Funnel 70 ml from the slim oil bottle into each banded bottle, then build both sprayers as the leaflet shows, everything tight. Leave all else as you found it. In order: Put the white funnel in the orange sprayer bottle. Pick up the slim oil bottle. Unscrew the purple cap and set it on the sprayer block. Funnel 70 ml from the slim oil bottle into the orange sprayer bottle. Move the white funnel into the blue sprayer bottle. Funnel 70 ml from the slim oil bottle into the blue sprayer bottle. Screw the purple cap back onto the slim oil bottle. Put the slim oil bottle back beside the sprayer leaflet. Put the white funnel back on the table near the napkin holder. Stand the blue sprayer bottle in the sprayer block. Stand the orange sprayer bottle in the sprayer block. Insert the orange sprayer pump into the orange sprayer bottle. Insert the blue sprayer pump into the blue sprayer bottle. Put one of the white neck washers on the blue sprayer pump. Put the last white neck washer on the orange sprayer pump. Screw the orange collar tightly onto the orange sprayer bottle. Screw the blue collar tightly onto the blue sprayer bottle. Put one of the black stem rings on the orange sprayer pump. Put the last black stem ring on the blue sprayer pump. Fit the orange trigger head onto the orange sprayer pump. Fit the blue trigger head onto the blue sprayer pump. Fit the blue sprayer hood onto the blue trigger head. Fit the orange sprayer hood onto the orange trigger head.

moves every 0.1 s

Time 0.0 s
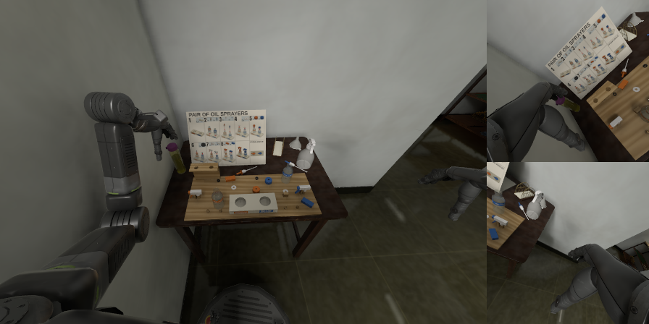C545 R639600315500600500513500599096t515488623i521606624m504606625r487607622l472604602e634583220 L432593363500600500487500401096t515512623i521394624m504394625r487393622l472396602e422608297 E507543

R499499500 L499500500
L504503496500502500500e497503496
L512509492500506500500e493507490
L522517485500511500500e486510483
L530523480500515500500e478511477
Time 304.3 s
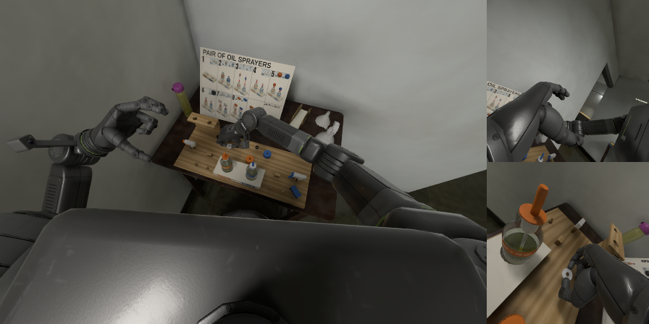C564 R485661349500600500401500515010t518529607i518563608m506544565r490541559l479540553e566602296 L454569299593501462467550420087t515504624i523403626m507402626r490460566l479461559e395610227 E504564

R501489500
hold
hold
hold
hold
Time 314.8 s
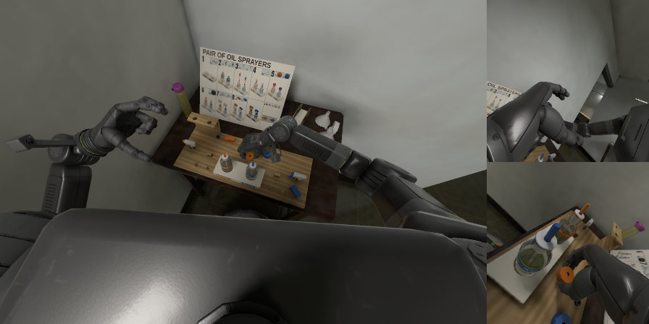C564 R509657333500600500401500513028t515525624i524568625m506569625r490540559l479540554e594602285 L454569299593501462467550420087t515504624i523403626m507402626r490460566l479461559e395610227 E504564

R501484500t501508498i499495499m500495499l500501498
Rt501507499i499497499m500497499l500501498
R501498500t501508498i499496499m500496499r500501499
Rt501514497i499494499m500494498
Rt502517496i499492499m500493498r499501499
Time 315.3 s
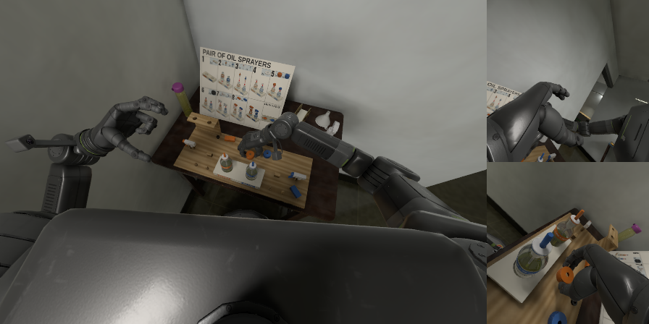C564 R509654333500600500401500513029t515525624i523569625m506569625r490542557l478541551e594601286 L454569299593501462467550420087t515504624i523403626m507402626r490460566l479461559e395610227 E504564

R498494500500499500500t502519495i499491498m500491497r499501499 L502506503500499502500t500494501i500505500m500505500
R494484498500496500500t502518495 L503518508499498505500i500510500m500510500
R488470495500493500500t501515496m500492497 L504532513497497509500t500494500i500504500m500505500e494495501
R483459492500490500500t501513497i499493498m500493498e494484518 L505543518496496513500i500504500m500505500e492493502
R479452491500488500500 L506551521496496515500t500497500e492493505
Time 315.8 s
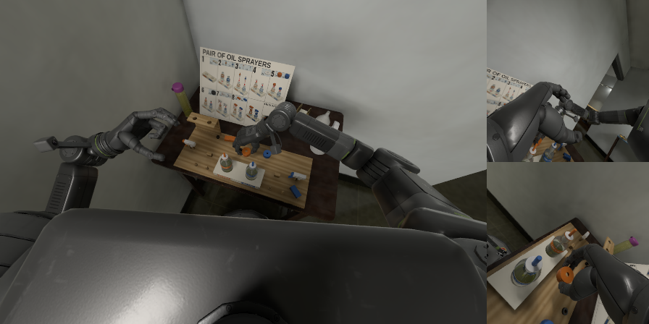C564 R504642331500600501400500503029t515525624i524568625m506569625r490542556l478541551e593598290 L456584305593511466464542416072t515497624i523411626m507411626r490460566l479461559e393609228 E504564

R478451490499487500500t501513497m500494498 L507553521496495516500t500499500i500499500m500500499e494496508
R473456487499484500500 L507554521496495517500t500490500i500504500m500504499r500500499l500500499e494497509
R466465484499480500500 L507553521496495517500t500499500i500501500m500501500r499500500l500500501e495498511
R462477482499478501500 L507553522497495516500t500494500i500503500m500504500l499500500e497499513
R466491484499480500500 L507553522496495516500t500502500i501499500m500499501r500500501l500500501
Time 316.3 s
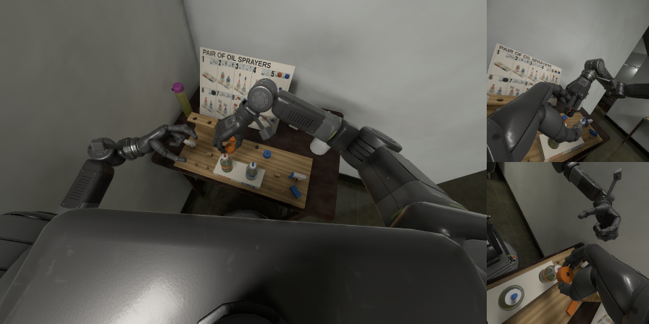C564 R488625324500600499404500473029t515525624i524568625m506569625r490542556l478541551e581590301 L459611316590533471462526411063t515492625i523413626m507414625r490460566l478461559e391608233 E504564

R478500489500486500500 L507553521496495516500m500499500
R490501495500493501500 L508553521496495517500
R499500499500498501500 L509553521496495517500
L510552521496495517500
L519547514496495517500
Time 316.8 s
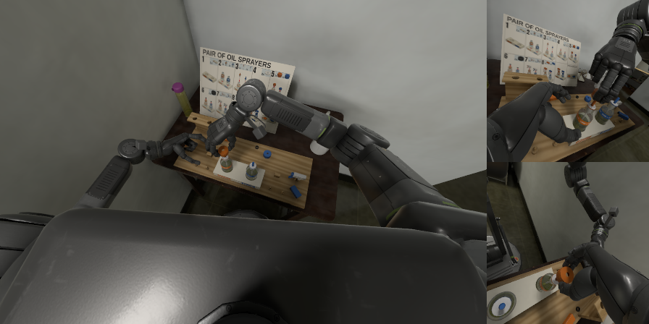C564 R484625322500600499407500463029t515525624i524568625m506569625r490542556l478541551e575590303 L462639326580555474464509407066t515493625i524413626m507413625r490460566l479461560e392610241 E504564

L533537503497495517500
L543527493498495514500
L544522488499496509500
L536520488
L526517491500499502500
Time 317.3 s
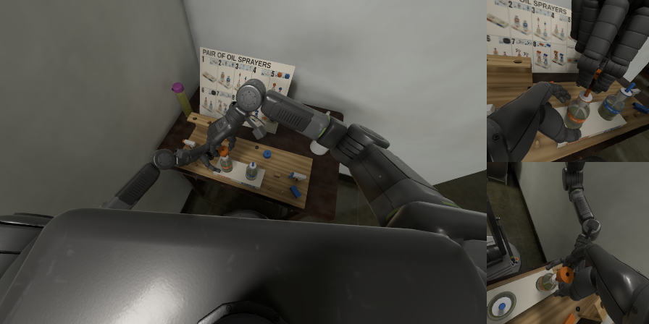C564 R484625322500600499407500464029t515525624i524568625m506569625r490542556l478541551e575590303 L480653323571566476468500405066t515493625i524412626m507413625r490460566l479461560e398615244 E504564

L516512495500500501500
L507505498
Lt500496500i500504500m500505500
hold
Li500504500m500505500
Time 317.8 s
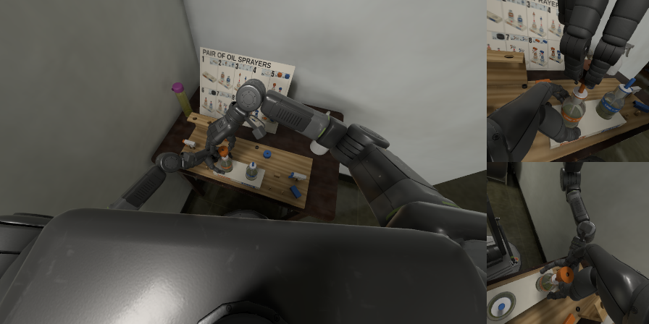C564 R484625322500600499407500464029t515525624i524568625m506569625r490542556l478541551e575590303 L483655322571566476468500405059t515490625i524416626m507417625r490460566l479461560e401616244 E504564

Lt500496500i500504500m500505500
Li500505500m500505500
Lt500496500i500505500m500505500
Lt500496500i500505500m500505500
Lt500496500i500505500m500505500
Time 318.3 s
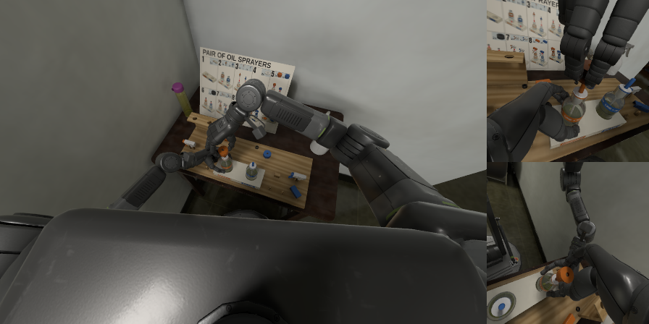C564 R484625322500600499407500464029t515525624i524568625m506569625r490542556l478541551e575590303 L482655322571566476468500405047t515485625i524423626m507424625r490460566l479461560e401616244 E504564

Lt500496500i500506500m500505500
Lt500496500i500506500m499500500
Lt500499500i500502500m500501500
Lt501484497i499508498m500508498r500500498l500500499
Lt502469492i498516496m500516495r500500497l501500497
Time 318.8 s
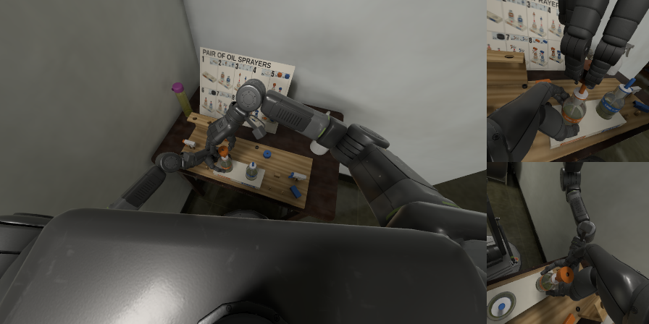C564 R484625322500600499407500464029t515525624i524568625m506569625r490542556l478541551e575590303 L482655322571566476468500405042t515483625i524427626m506427625r490460565l479461559e401616244 E504564

Lt504459486i497522494m499521493
Lt504459486r500500497l501500497
Lm499520493r500500497l501500497
Lt504459485i498523493m499521492r500500497
Lt504458485m500522492r500500497l500500498
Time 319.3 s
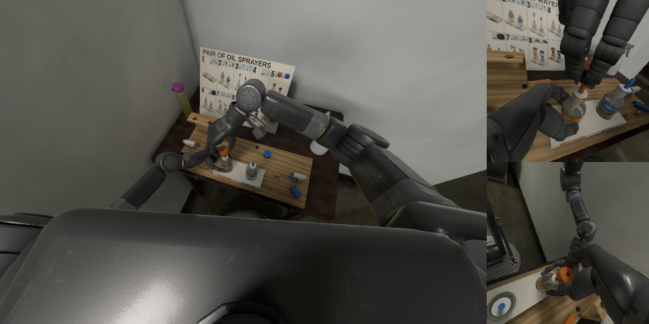C564 R484625322500600499407500464029t515525624i524568625m506569625r490542556l478541551e575590303 L482655322571567476468500405040t515482624i524427626m506427625r490460561l480461555e401616244 E504564

Li497524493m500522492r500500497l500500498
R501500499
R502508499 Lt504457484m499523492r500499498l500499498
R502517499
R502519499 L501500499
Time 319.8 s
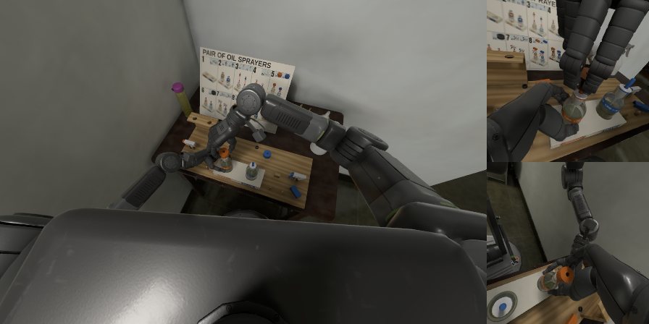C564 R484630321500600499407500464029t515525624i524568625m506569625r490542556l478541551e575591302 L482655322571567476468500405040t515482625i524428626m507428626r491460558l479460552e401616244 E504564

R501514499 Li497524493r499499499l500499499
R501510499
R501509499
R501509499 Lr500498499l500499499
R501508499
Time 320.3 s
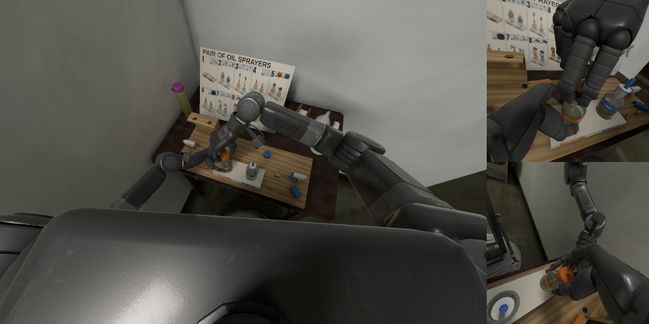C564 R484635321500600499407500464029t515525624i524568625m506569625r490542556l478541551e575594301 L482655322571567476468500405040t515482625i524428626m507428626r490458556l478458551e401616244 E504564

hold
R501501500
hold
Rt502514497m500493498
hold
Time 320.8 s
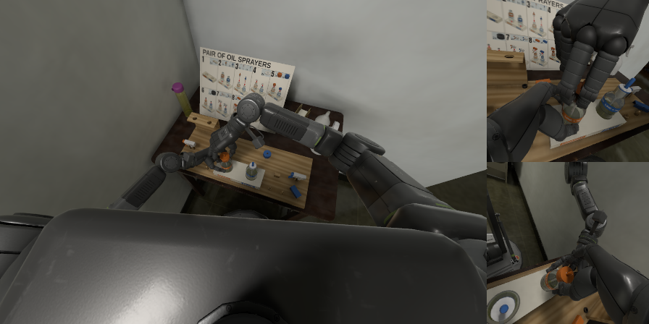C564 R484636321500600499407500464029t515525624i524568625m506569625r490542556l478541551e575595300 L482655322571567476468500405040t515482625i524427626m507428626r490457556l478458551e401616244 E504564

R501500500500507500500
R501500500500519500500
R501501499500533500500
R501501499500546500500
R501501499500555500500
